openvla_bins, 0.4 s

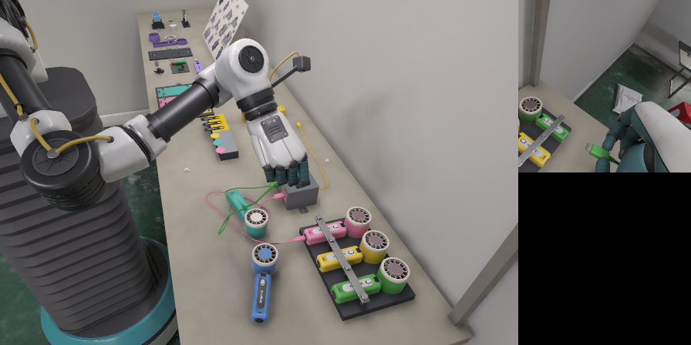R 62 16 651, 17 69 70, 42 59 -69, 2, tips 18 34 106, 18 57 108, 6 45 64, -11 43 56, -22 42 51. Base. Camera 729, 1 -75 -66

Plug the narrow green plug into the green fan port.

128 128 128 128 128 128 0 128 128 128 128 128 128 128 128 128 128 128 128 128 128 128 118 91 128
